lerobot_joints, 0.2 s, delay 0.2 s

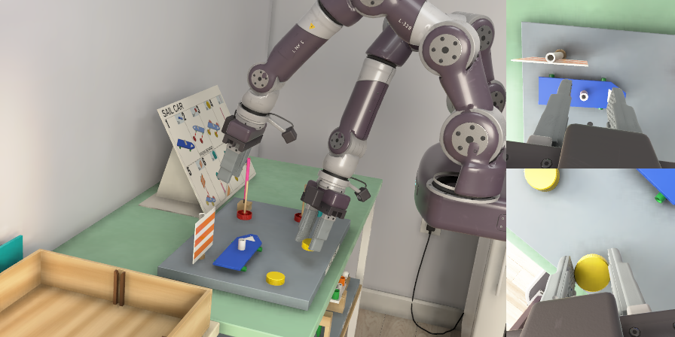R joints -46 25 49 87 79 1 -85, 348 115 78, 20 24 -95, 79 -62 1, 37. L joints -6 25 22 93 -1 23 1, 530 143 206, 28 -2 -96, -9 -100 0, 40. Torso joints 757. Base. Camera 91 1425 642, 28 -91 -30, -94 -31 9
{"right_j1.pos": -46.0, "right_j2.pos": 24.5, "right_j3.pos": 49.4, "right_j4.pos": 87.5, "right_j5.pos": 78.9, "right_j6.pos": 1.3, "right_j7.pos": -84.7, "right_grip.pos": 39, "left_j1.pos": -5.9, "left_j2.pos": 24.8, "left_j3.pos": 22.5, "left_j4.pos": 92.8, "left_j5.pos": -0.9, "left_j6.pos": 23.3, "left_j7.pos": 1.5, "left_grip.pos": 42, "t1.pos": 757.3, "forward.pos": 0.0, "left.pos": 0.0, "turn_left.pos": 0.0}

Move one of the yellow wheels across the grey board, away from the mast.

{"right_j1.pos": -49.8, "right_j2.pos": 29.6, "right_j3.pos": 54.6, "right_j4.pos": 76.9, "right_j5.pos": 81.2, "right_j6.pos": -0.2, "right_j7.pos": -81.0, "right_grip.pos": 62, "left_j1.pos": -5.8, "left_j2.pos": 24.8, "left_j3.pos": 22.5, "left_j4.pos": 92.8, "left_j5.pos": -0.8, "left_j6.pos": 23.3, "left_j7.pos": 1.4, "left_grip.pos": 42, "t1.pos": 757.4, "forward.pos": 0.0, "left.pos": 0.0, "turn_left.pos": 0.0}
